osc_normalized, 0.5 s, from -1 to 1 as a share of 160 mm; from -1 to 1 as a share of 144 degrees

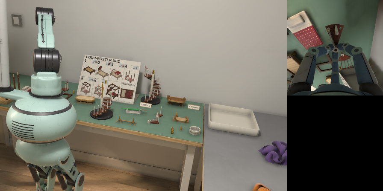R 500 360 106, 3 0 -100, 73 -68 2, 11, tips 0 -12 147, 13 8 147, -11 7 146. Base. Camera -1159 -765 795, 90 20 -39, 26 -96 8

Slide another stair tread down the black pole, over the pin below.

[-0.291, -0.650, 0.206, 0.034, -0.052, -0.162, 1.00, 0.000, 0.000, 0.000, 0.000, 0.000, 0.000, 0.000, 0.000, 0.000, 0.000, 0.000, 0.000]
